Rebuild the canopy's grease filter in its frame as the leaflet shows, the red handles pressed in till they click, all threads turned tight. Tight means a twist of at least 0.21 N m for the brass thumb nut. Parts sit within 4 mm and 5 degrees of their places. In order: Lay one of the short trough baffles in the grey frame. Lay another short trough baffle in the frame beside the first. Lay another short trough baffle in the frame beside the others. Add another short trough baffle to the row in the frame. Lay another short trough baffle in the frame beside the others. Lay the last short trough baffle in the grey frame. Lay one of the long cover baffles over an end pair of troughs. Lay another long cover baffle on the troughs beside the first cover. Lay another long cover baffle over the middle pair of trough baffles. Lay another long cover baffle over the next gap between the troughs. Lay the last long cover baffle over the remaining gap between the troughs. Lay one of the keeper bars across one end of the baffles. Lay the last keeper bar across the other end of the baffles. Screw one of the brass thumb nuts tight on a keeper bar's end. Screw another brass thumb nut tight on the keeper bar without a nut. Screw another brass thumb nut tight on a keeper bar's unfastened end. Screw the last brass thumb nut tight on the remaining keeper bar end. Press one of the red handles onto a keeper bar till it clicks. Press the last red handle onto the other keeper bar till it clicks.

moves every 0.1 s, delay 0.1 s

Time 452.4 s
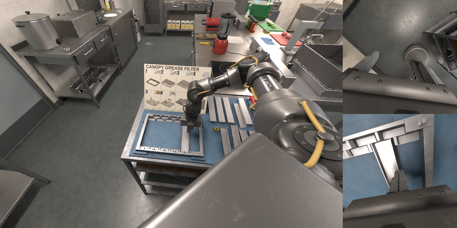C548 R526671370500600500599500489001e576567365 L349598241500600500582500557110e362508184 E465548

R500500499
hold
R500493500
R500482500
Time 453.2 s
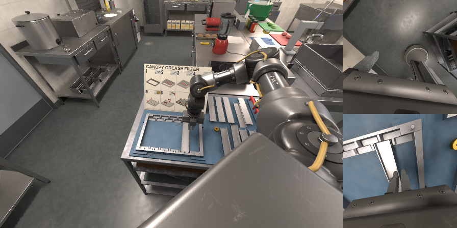C548 R528663369500600500599500489008e580562364 L349598241500600500582500557110e362508184 E465548

R548495487500500500506
R553499485
R556500484
R556500484
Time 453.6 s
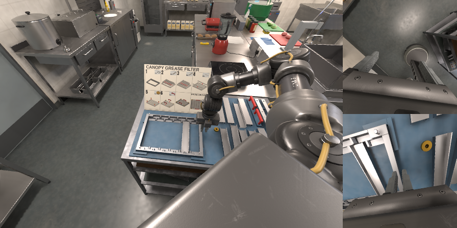C548 R548661363500600500599500489014e597560357 L349599241500600500582500557110e361508184 E465548

R552501485
R546503487
R534506491
R520510495
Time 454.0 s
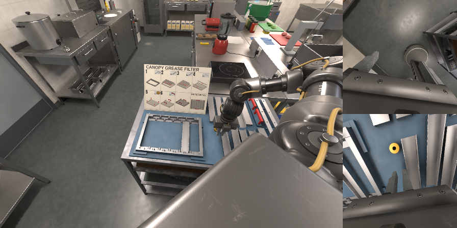C548 R568662358500600500599500489014e616559343 L349598241500600500582500557110e361508184 E465548

R509511498
hold
hold
hold
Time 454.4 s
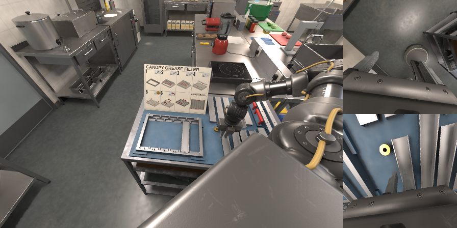C548 R572665357500600500599500489014e619560339 L349598241500600500582500557110e362508184 E465548

hold
R500508500
R500517500
R500520500
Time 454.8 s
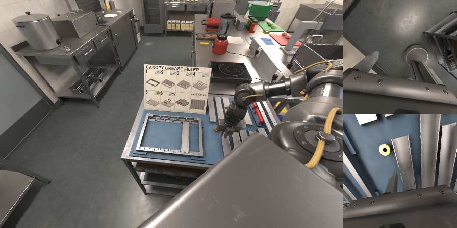C548 R572667357500600500599500489014e618560340 L349598241500600500582500557110e361508184 E465548

R500517500
R500510500
R500504500500500500500
hold
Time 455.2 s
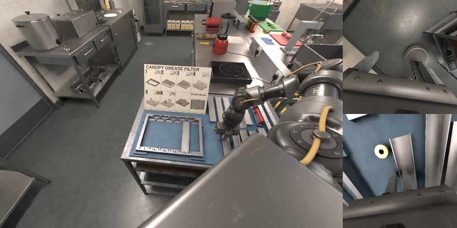C548 R572673357500600500599500489014e616562342 L349598241500600500582500557110e362508184 E465548

hold
hold
R500499500500500500486
hold
hold
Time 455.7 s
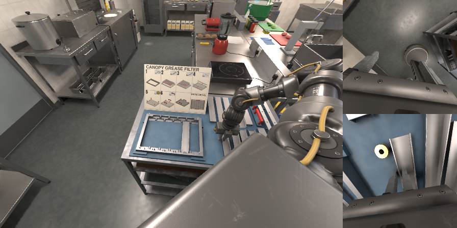C548 R572673357500600500599500489014e616562343 L349598241500600500582500557110e362508184 E465548

hold
R500494500
R500482500
R498473501
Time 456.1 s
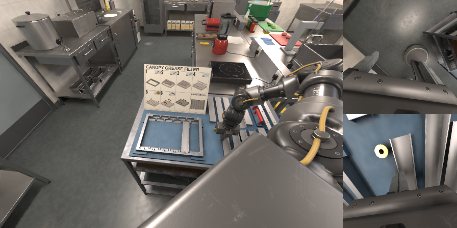C548 R572672357500600500599500489001e616562342 L349598241500600500582500557110e362508184 E465548

R495471501
R485477504
R472484508
R459491513501500499500e467498531
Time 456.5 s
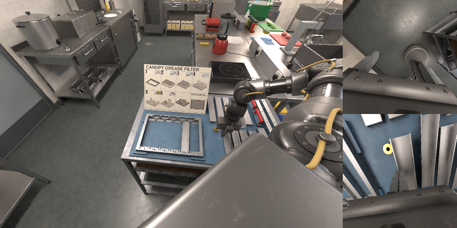C548 R569661358500600500599500489001e618559341 L349598241500600500582500557110e361508184 E465548

R449496516e456498537
R446499517502500499500e450499537
R446500515
R449500514502500500500
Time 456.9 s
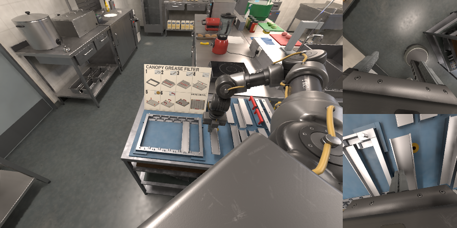C548 R551659363501600502599500489001e602559354 L349598241500600500582500557110e362508184 E465548

R455501512
R467505509
R481509506
R492509503
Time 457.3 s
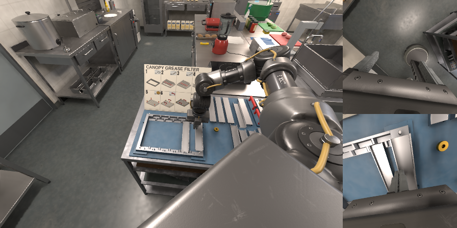C548 R534660368501600504599500489001e584560363 L349599241500600500582500557110e362508184 E465548

R498505501
hold
hold
hold
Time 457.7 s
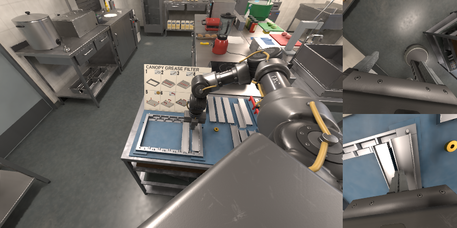C548 R530663370501600504599500489001e581562364 L349598241500600500582500557110e361508184 E465548

R500505500
R501510499501500500500
R501511498
R501508498
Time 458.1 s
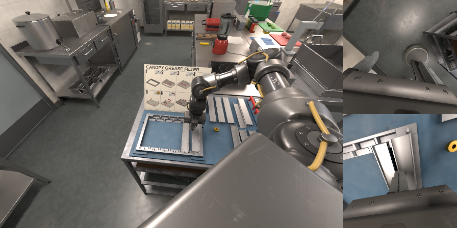C548 R530665370501600504599500489001e581563364 L349599241500600500582500557110e362508184 E465548

R500510499498500500500
R500513499496500501500
R500513500
R501509500498500500500
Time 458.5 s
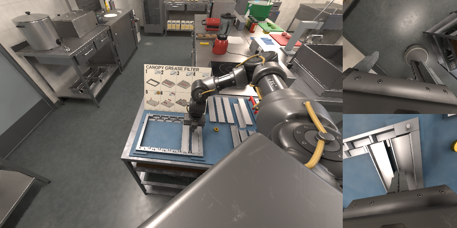C548 R530669369501600503599500489001e580566364 L349598241500600500582500557110e361508184 E465548

R500505500
hold
hold
R500500500500500500510
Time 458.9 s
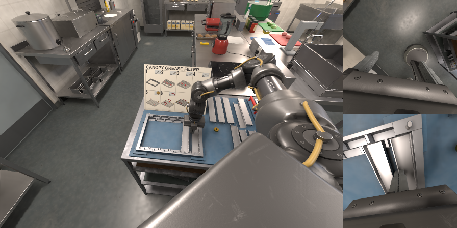C548 R530672369500600500599500489001e580567364 L349598241500600500582500557110e361508184 E465548

R500500500500500500508
hold
hold
R501494500e500493501
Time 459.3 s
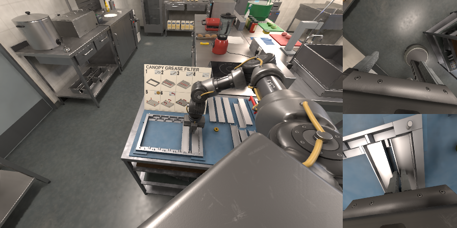C548 R530672369500600500599500489008e580567364 L349599241500600500582500557110e362508184 E465548

R500483500
R504475499
R510476499
R523482498
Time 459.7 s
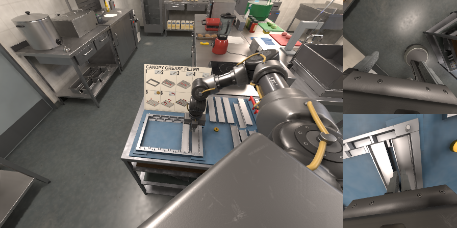C548 R531666369500600500599500489008e581563364 L349599241500600500582500557110e362508184 E465548

R537489496
R549495495500501500506
R555499495500502500500
R557500495
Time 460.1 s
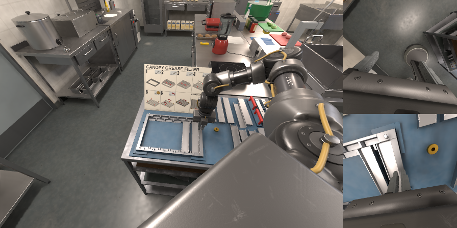C548 R544661368500600500599500488008e596560358 L349599241500600500582500557110e362508184 E465548

R557500494500501500500
R556500494500501500500
R557500494500502500500
R553501495
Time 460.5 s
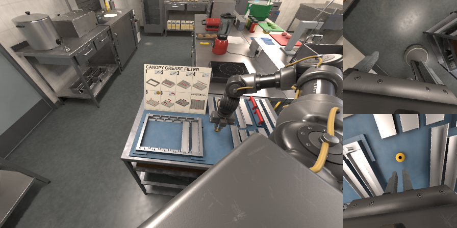C548 R568661365500600500599500486014e614559344 L349598241500600500582500557110e361508184 E465548

R547502496
R534506497
R521510498500501499500
R508510499
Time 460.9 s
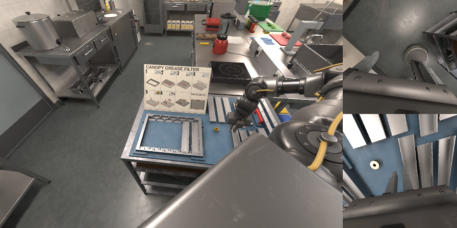C548 R587662364500600500599501485014e625558332 L349598241500600500582500557110e361508184 E465548

R502505501
hold
R500500500
hold
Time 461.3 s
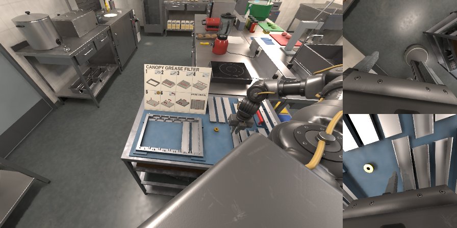C548 R589665363500600500599500484014e626558331 L349599241500600500582500557110e362508184 E465548

R500502499
R500509500
R500516500500499501500
R500519500
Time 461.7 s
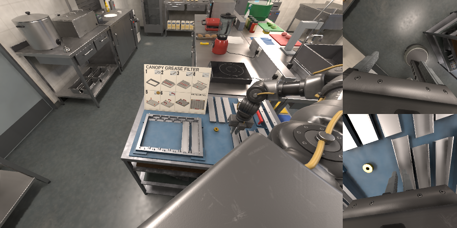C548 R589665363500600500599500484014e625558332 L349598241500600500582500557110e361508184 E465548

R500517500500500500500
R500510500
R500503500
hold
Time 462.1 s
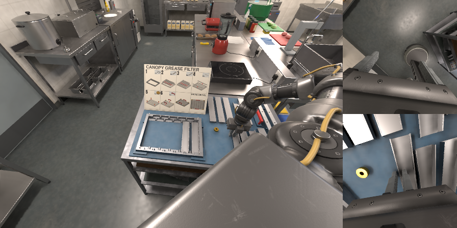C548 R589673363500600500599500485014e622560335 L349598241500600500582500557110e361508184 E465548

hold
R500500500500500500486
R500500500
hold
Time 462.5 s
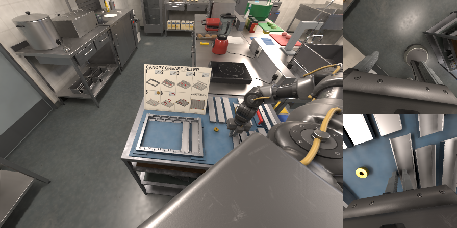C548 R589673363500600500599500485014e623560335 L349598241500600500582500557110e362508184 E465548

hold
hold
hold
R500493500
R500482500
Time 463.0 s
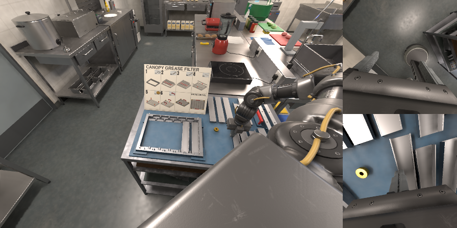C548 R589673363500600500599500485001e623560335 L349598241500600500582500557110e361508184 E465548

R498474500
R495472500
R486477501
R473484502
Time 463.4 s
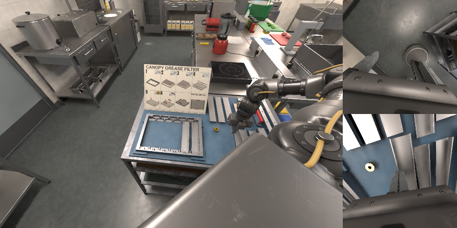C548 R588664364500600500599500485001e626558332 L349598241500600500582500557110e361508184 E465548

R460491505500499500500
R450496506
R446499506500499500500e465502537
R445499505501499500500
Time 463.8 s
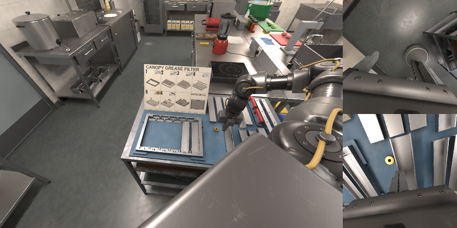C548 R571659365500600501599500485001e619559339 L349598241500600500582500557110e361508184 E465548

R445498506
R446499505
R446500505500499500500
R445500505501499500500
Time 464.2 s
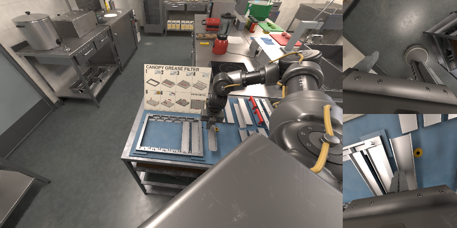C548 R548659368500600502599500486001e602559354 L349598241500600500582500557110e362508184 E465548

R444500505501499500500
R445499506501499500500e445500522
R445499506
R446498506501499500500
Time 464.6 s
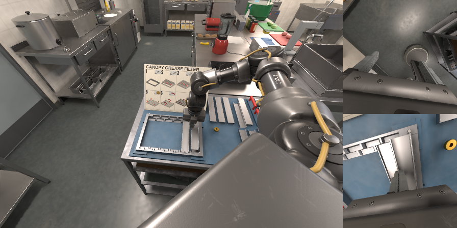C548 R528659370500600503599500488001e581561364 L349598241500600500582500557110e362508184 E465548

R450500504
R456502504501499500500
R468506503
R481509502
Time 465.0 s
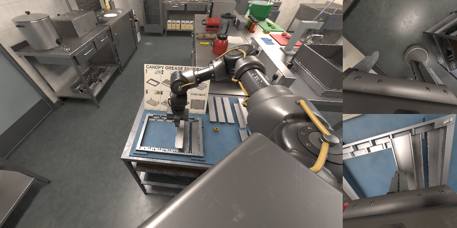C548 R506660372500600504599500489001e561562369 L349598241500600500582500557110e362508184 E465548

R492509501
hold
hold
hold
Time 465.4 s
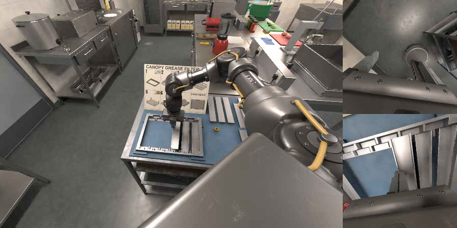C548 R503663373500600504599500489001e555564369 L349598241500600500582500557110e362508184 E465548

hold
R499505500
R500510500
R500511499
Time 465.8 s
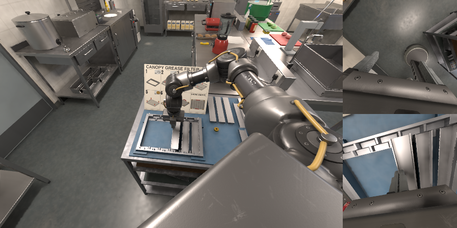C548 R502664373500600504599500489001e555564369 L349598241500600500582500557110e362508184 E465548

R500508498
R500510498498500500500
R500513499497500500500
R500513500497500500500
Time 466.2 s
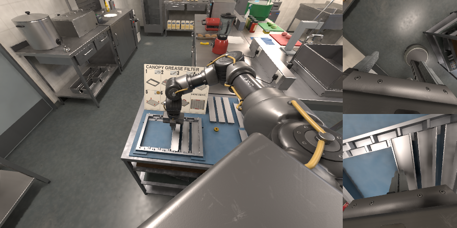C548 R502668372500600502599500489001e554567369 L349598241500600500582500557110e362508184 E465548

R500510500498500500500
R500505500
R500501500
hold
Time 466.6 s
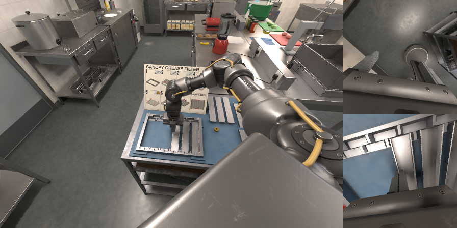C548 R502672372500600500599500489001e554570368 L349598241500600500582500557110e362508184 E465548

hold
R500500500500500500510
R500500500500500500508
hold
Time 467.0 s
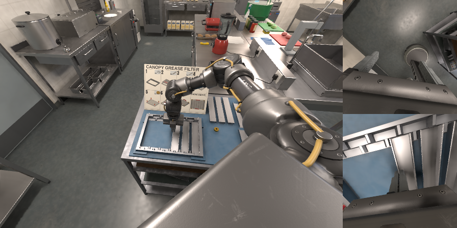C548 R502672372500600500599500489001e554570368 L349598241500600500582500557110e362508184 E465548

hold
R501494500
R500483500
R503476499
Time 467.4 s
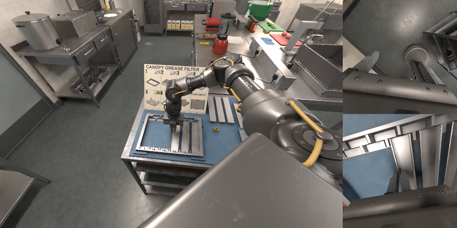C548 R503670372500600500599500489008e554570368 L349598241500600500582500557110e362508184 E465548

R508476498e512483501
R519482496e520485500
R532488494
R544495492500500500506
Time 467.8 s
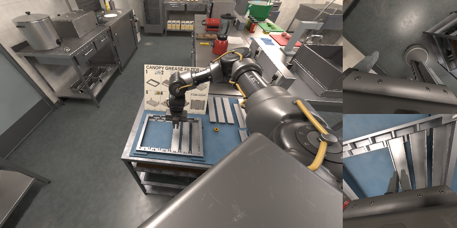C548 R508662371500600500599500489008e559564369 L349599241500600500582500557110e362508184 E465548

R552497491
R554500490
R554500490
R553500490
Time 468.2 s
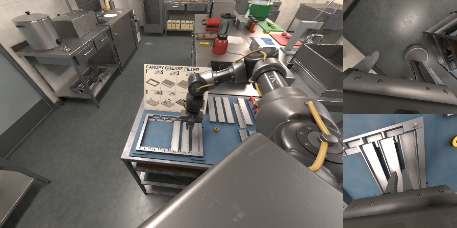C548 R525661368500600501599500489014e578562365 L349598241500600500582500557110e361508184 E465548

R553500490
R554500490
R554500490
R554500490
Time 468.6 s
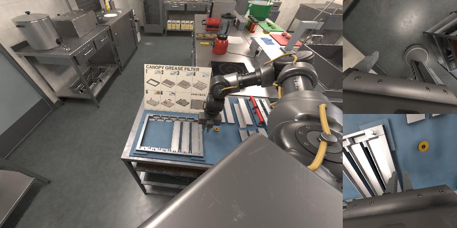C548 R550661363500600501599500489014e600561355 L349598241500600500582500557110e362508184 E465548

R554500490
R553500489
R552500489
R554500490
